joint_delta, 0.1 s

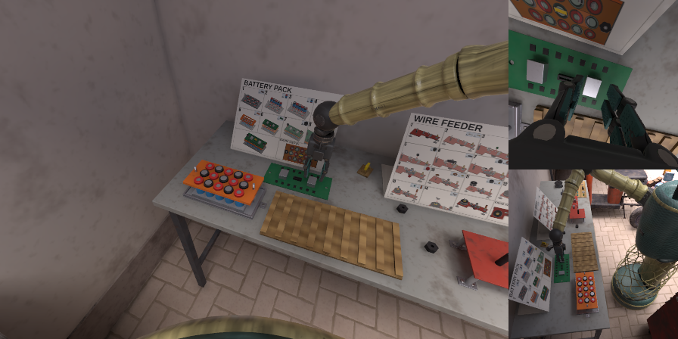R joints 119 17 39 93 122 52 62, 791 -65 66, 0 0 -100, -16 -99 0, 42. Torso joints 633. Base. Camera 131 17 667, 71 16 -69, 21 -98 0

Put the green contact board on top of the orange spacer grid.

R498499499499499498501500
